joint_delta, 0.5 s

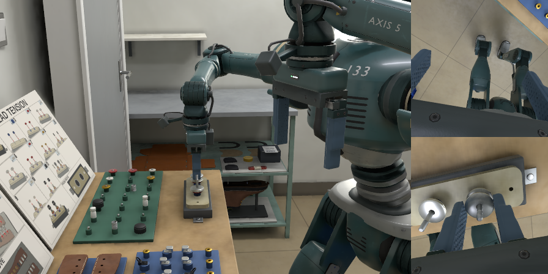R joints 90 81 -101 136 -98 82 -101, 302 -299 72, 0 0 -100, -40 -92 0, 33. L joints 120 54 -90 116 118 -104 65, 359 211 301, 0 0 -100, 0 -100 0, 110. Torso joints 411. Base. Camera 772 729 518, -42 -86 -30, -90 44 -1

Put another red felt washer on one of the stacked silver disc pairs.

R487497493496485487501515 B500500500
